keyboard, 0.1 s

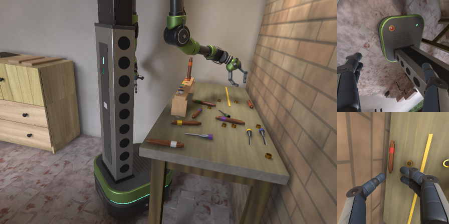R 471 290 1224, 48 85 -23, -87 49 -1, 31, tips 0 -25 146, 12 23 147, -12 24 147. L -232 492 1491, 3 92 -38, 40 -36 -84, 126, tips 0 75 145, 12 -74 147, -12 -74 147. Base. Camera 1181, 3 39 92, 100 -8 0

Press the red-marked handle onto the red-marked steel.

R> d12 f14 s8 i2 e1 x1
